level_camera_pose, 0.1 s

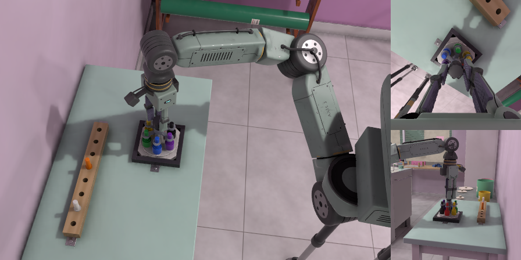R -33 930 672, 0 100 0, -53 0 85, 34. Base. Camera 1054, 5 82 57, 100 -7 0
R492732418500600500447500585034 B500500500

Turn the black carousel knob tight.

R492732418500600500447500585047
